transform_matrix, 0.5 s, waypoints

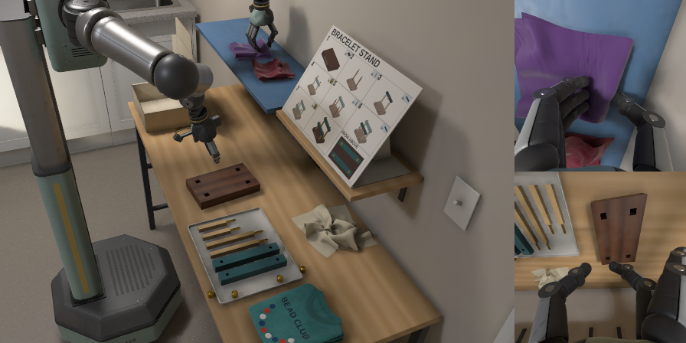R 375 -307 206, 26 0 -96, -3 100 -1, 26, tips 0 -23 145, 23 101 131, 0 21 147, -23 100 132. L 734 125 358, 7 0 -100, 100 -1 7, 35, tips 0 28 145, 23 -25 146, 0 -25 146, -23 -25 147. Base. Camera -17 -1495 1113, 33 72 -61, 92 -40 3
right matrix: -0.964 -0.028 0.263 0.375 -0.030 1.000 -0.003 -0.307 -0.263 -0.011 -0.965 0.206; gripper: 0.026; thumb: 0.000 -0.023 0.145; index: 0.023 0.101 0.131; middle: 0.000 0.021 0.147; ring: -0.023 0.100 0.132
left matrix: 0.014 0.997 0.073 0.734 1.000 -0.013 -0.003 0.125 -0.002 0.073 -0.997 0.358; gripper: 0.035; thumb: 0.000 0.028 0.145; index: 0.023 -0.025 0.146; middle: 0.000 -0.025 0.146; ring: -0.023 -0.025 0.147
base: 0.000 0.000 0.000

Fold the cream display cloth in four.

right matrix: -0.965 -0.028 0.262 0.376 -0.030 1.000 -0.003 -0.307 -0.262 -0.011 -0.965 0.206; index: 0.023 0.103 0.128; middle: 0.000 0.021 0.146; ring: -0.023 0.103 0.128
left matrix: 0.014 0.990 0.137 0.725 1.000 -0.014 0.000 0.127 0.002 0.137 -0.991 0.409; thumb: 0.000 0.027 0.145
